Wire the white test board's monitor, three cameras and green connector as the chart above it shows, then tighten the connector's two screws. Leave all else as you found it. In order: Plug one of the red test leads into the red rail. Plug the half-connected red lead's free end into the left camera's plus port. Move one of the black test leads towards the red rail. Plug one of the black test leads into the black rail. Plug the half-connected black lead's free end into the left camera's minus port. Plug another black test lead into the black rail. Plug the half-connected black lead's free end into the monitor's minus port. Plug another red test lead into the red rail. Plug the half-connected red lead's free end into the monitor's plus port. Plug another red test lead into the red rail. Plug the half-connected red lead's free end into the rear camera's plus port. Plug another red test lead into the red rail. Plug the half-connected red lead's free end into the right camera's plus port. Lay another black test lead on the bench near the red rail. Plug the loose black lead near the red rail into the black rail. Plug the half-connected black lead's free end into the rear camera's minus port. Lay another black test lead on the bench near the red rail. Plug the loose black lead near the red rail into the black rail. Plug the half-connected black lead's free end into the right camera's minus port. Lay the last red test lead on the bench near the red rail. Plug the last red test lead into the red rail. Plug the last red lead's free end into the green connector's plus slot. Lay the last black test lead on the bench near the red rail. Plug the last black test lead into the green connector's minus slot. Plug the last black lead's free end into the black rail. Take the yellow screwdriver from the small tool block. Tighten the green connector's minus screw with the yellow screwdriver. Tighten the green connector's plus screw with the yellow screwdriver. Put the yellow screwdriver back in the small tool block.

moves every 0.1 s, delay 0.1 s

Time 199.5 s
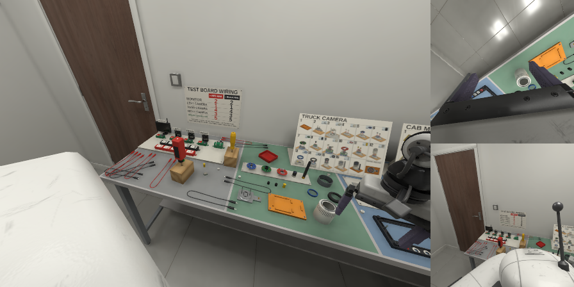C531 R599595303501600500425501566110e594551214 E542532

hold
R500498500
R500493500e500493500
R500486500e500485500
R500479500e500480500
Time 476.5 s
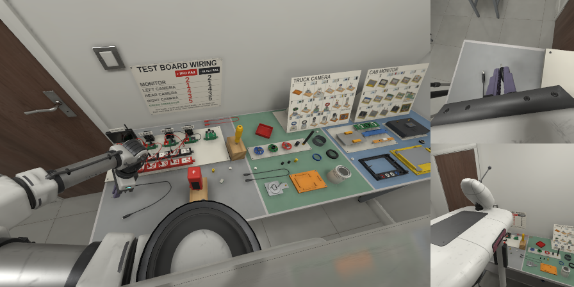C552 R405644301450579465442500581008e412552247 E489552

R517482530516486482500
R519486533517485483500
R519488534518485484500
R519490533519486485500e497518489
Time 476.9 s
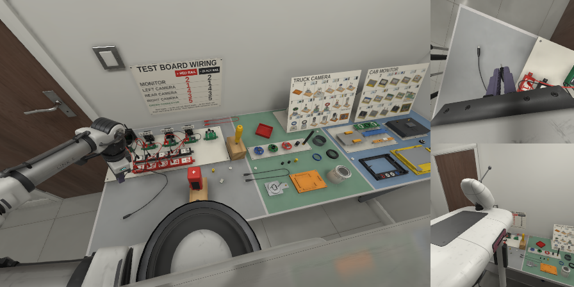C552 R412634312480596478425500566008e413553239 E489552

R520492533519486486500e497519489
R520494534520485488500e498520491
R520497535521485489500
R520500535522486490500
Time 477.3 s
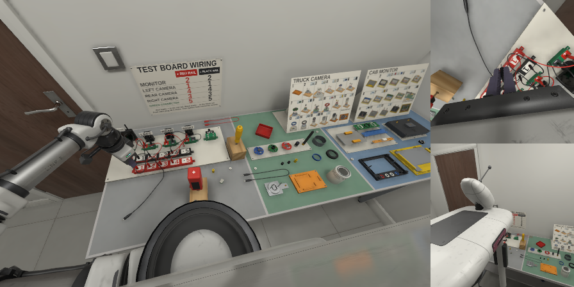C552 R420631327502600505412500548008e411562235 E489552

R521502535522486491500
R521504535523486492500e500532489
R520506535524486493500
R519511532524486495500
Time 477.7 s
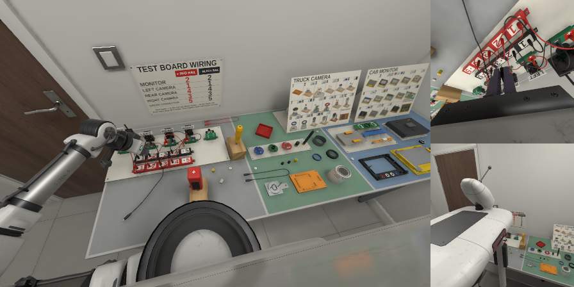C552 R429632342511592539404500528008e411575230 E489552

R516517526522486496500e506543490
R511525515517490498500e508542488
R505532505511494499500e511542488
R502530500506497500500e510531492
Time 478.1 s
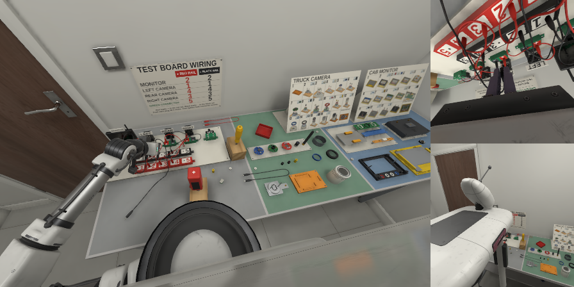C552 R435638353506575566400500509008e413592226 E489552

R501524499e506517496
R501514500e502507500
hold
hold
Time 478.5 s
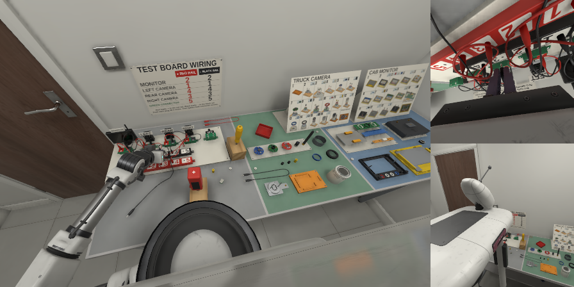C552 R435649354504571570400500506008e416601224 E489552

hold
R497505500
R494509499
R496508499
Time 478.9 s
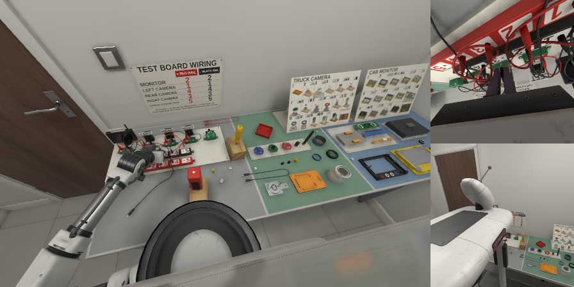C552 R435650354504571570400500506008e416602224 E489552

R499506500
R500505500
R500504500
R500504500
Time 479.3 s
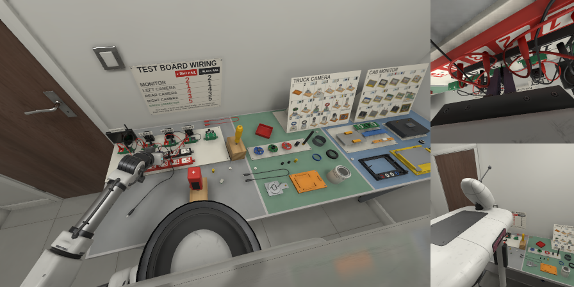C552 R434652354504571570400500506008e417603224 E489552

hold
hold
hold
R500504500
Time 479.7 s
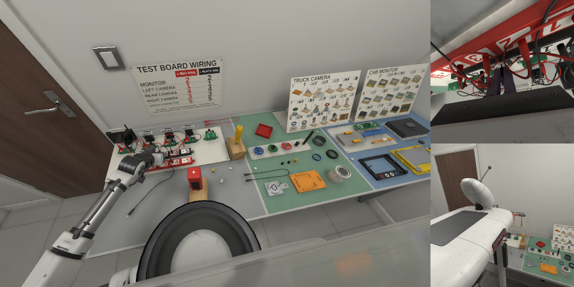C552 R434653354504571571400499506008e417603224 E489552

R500506500
R500507500
R500508500
R500508500
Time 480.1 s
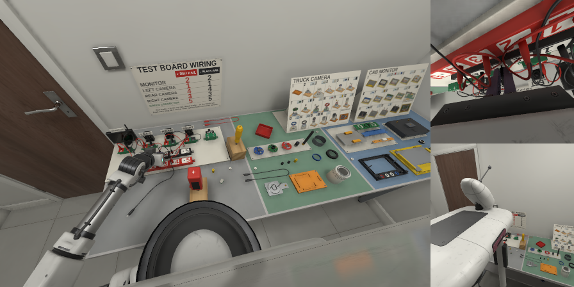C552 R434653354504570571400499506008e417604223 E489552

R500509500
R500511500
R500511500
R500509500
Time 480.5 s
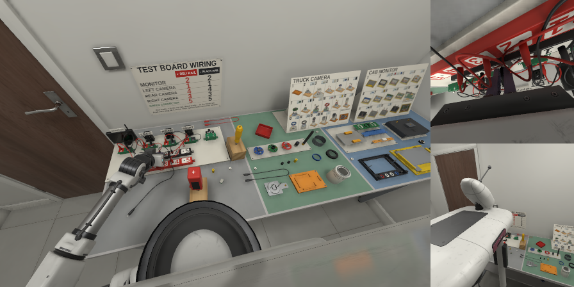C552 R433655354504570571400499506008e417605223 E489552

hold
hold
R500503500
R500499500
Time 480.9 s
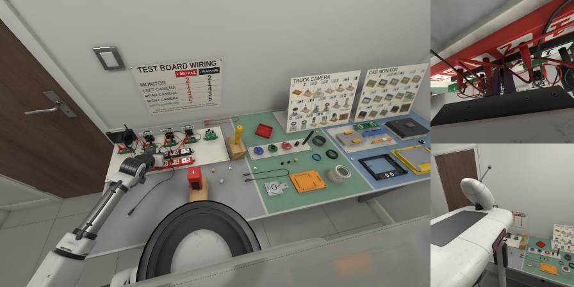C552 R433655354504570571400499506008e417605223 E489552

R500498499
hold
hold
R500499499501500500511
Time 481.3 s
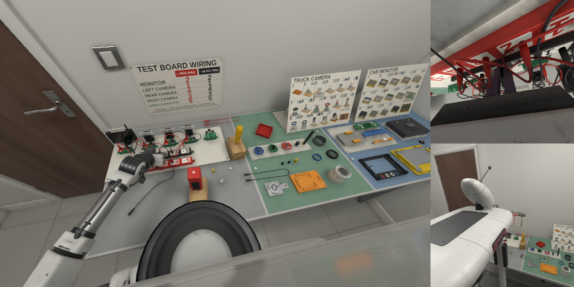C552 R434654353504571570400500506008e417604224 E489552

R499500499
hold
hold
hold
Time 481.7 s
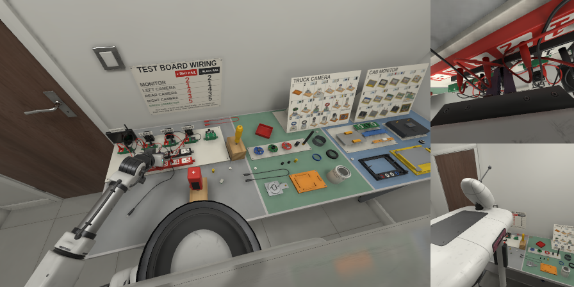C552 R434655353504571570400500506008e417604223 E489552

hold
hold
hold
R500491493
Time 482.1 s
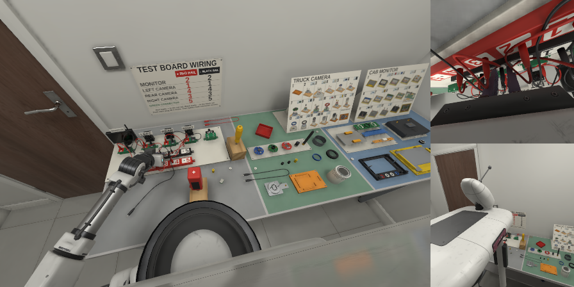C552 R433654353504571570400500506019e417604223 E489552

R499479486
R498465482
R498455482499500500503
R497452484495501500500e495455492
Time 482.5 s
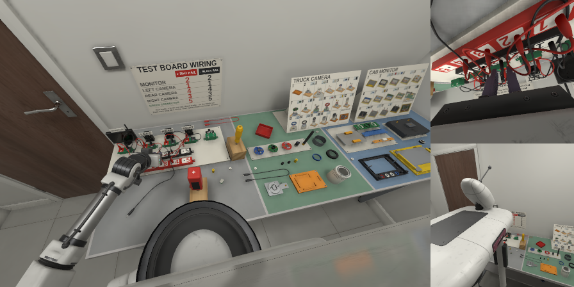C552 R433646348504571571400500506019e417599218 E489552

R495457483490503501500e494447499
R494473478482505502500
R492489471475507502500
R491497468473508503500
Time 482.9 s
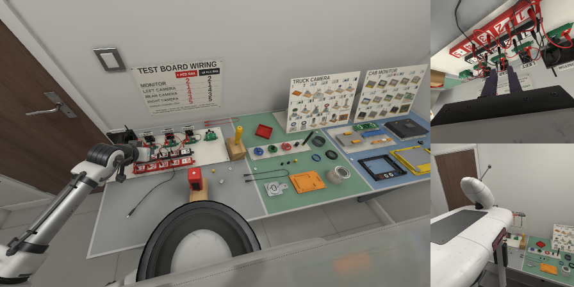C552 R431630340505581558400499510022e415579216 E489552

R490497467472508504500
R490499466472508506500
R490500467472508507500e501463526
R490503467472507507500e502467529
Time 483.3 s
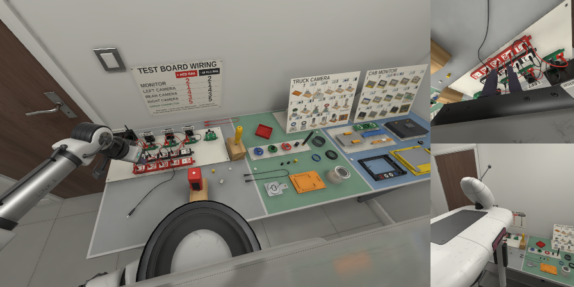C552 R427628323503599516403499524022e414557227 E489552

R490504467472507508500e500477529
R490505467473508509500e496493528
R490507467473508510500e496497528
R490509467473508510500e499493531
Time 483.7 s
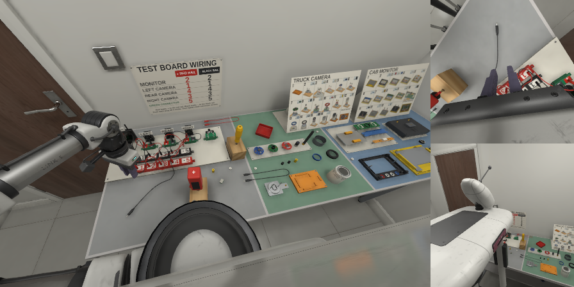C552 R424628311493598481406499533022e414551235 E489552

R491511469473508511500
R493518475474508512500e499499544
R494526482475507513500e499505553
R496536491479506511500e499519556
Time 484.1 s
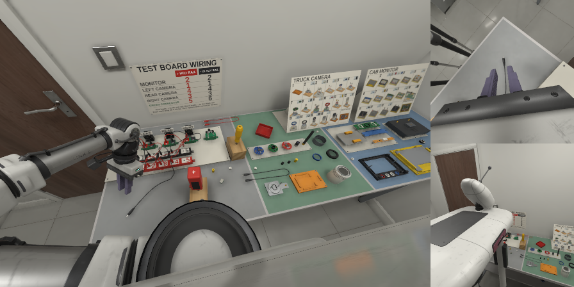C552 R420633298474581447410500544022e413548250 E489552

R499541497484505509500
R500536499491503505500
R500526500
R501513500500501500500
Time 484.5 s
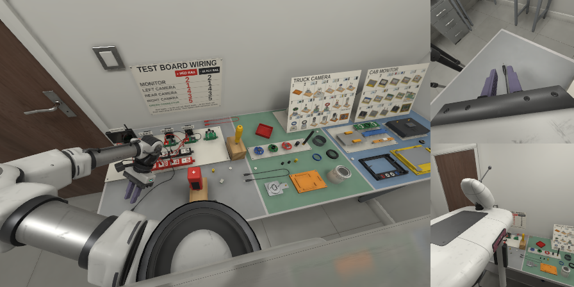C552 R419649295461562432413500550022e413559269 E489552

R500504500
hold
hold
R497504494
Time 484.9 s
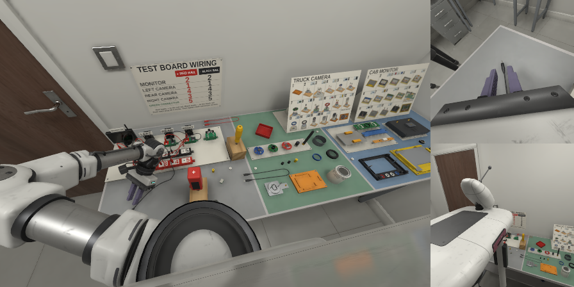C552 R419652295460561432414500551022e413562270 E489552

R494509488500499500500
R492513484
R491515484500499500500
R494515488
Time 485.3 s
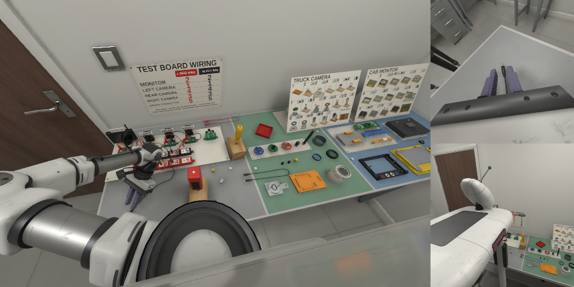C552 R417656291461561431413500550022e412563267 E489552

R496514493
R499510498e500504503
R500506500
R500504500
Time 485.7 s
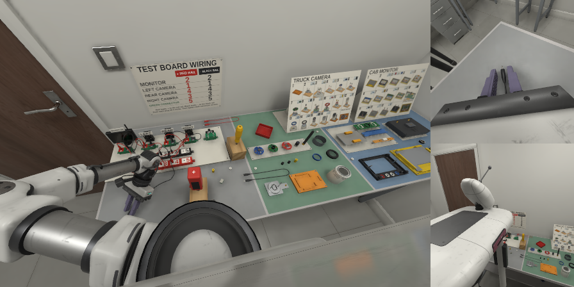C552 R415662287461561431413500549022e411566266 E489552

R500504500
hold
hold
R500502500501500500478
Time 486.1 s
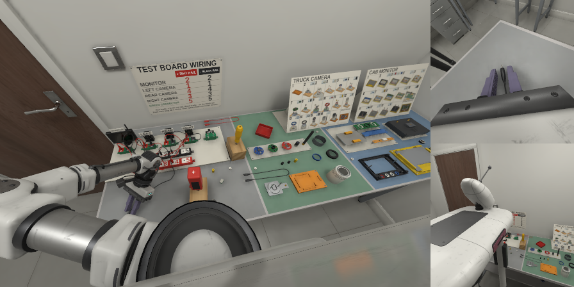C552 R415663288461561431413500549022e411567267 E489552

R499501500
hold
hold
hold
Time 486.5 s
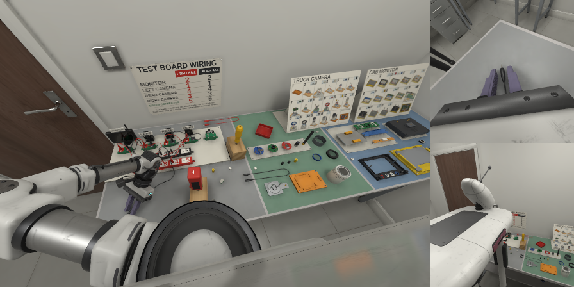C552 R415662288461561431413499549022e411567266 E489552

hold
hold
hold
R499489499
R499476499501499499500
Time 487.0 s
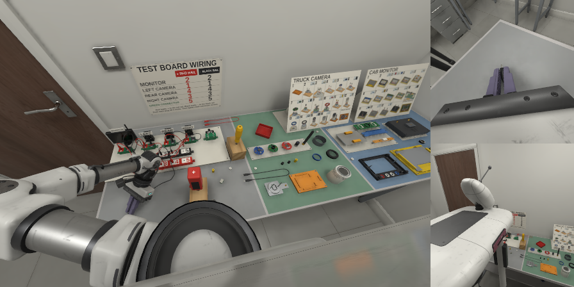C552 R415662288461562432413499549008e411567266 E489552

R500463500504498497500
R502455503508497496500
R509457514513496493500e507464473
R517464527516494491500
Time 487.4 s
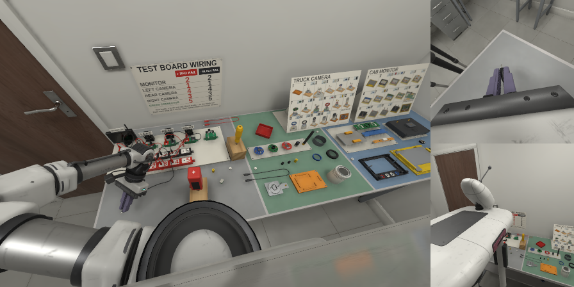C552 R415648288465568435412499547008e412555257 E489552

R523475540518494491500
R527485547519494491500
R529490549519493492500e498505502
R530490550520493492500e498507504
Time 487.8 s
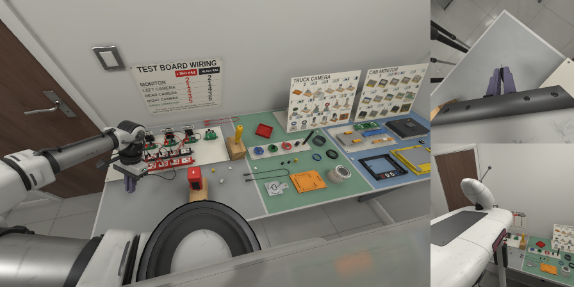C552 R426635306481588456408500539008e413549252 E489552

R531490550520494492500e498508506
R530491550520494493500e498508508
R530493551520494493500e497511509
R531496552521494493500e497514511
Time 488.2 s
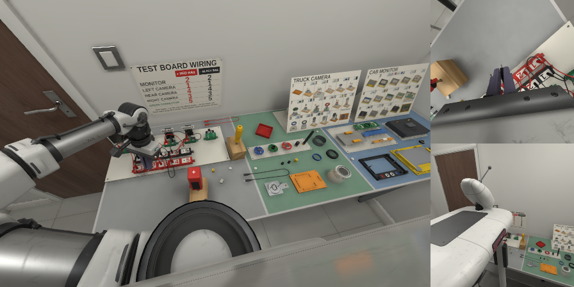C552 R437631325493598479405499531008e413551255 E489552

R531499551521494494500
R531502551521494495500
R531504551522494495500e498519516
R532504551522494495500e500519520
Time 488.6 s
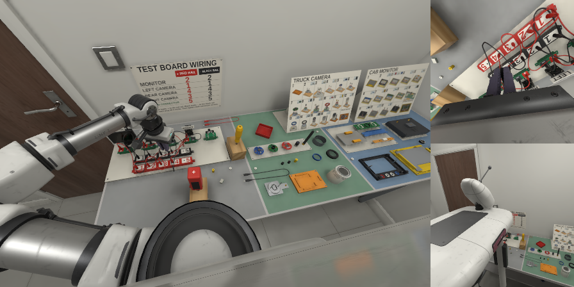C552 R451630347502600509402499522008e412557261 E489552

R532504551521494496500e501517523
R531506550521494496500e503520526
R529510548522494497500
R526516542521494498500
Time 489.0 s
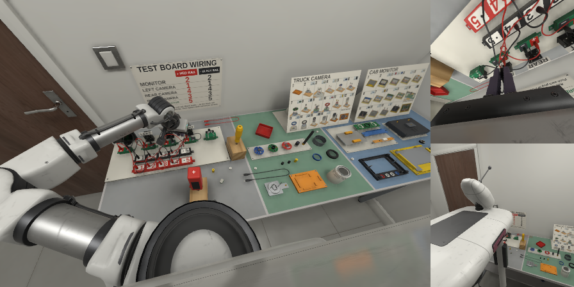C552 R464631369505592540401500513008e412565270 E489552

R518526525516496498500
R508535509510498499500
R502533501e500527498
R501525499e501516500
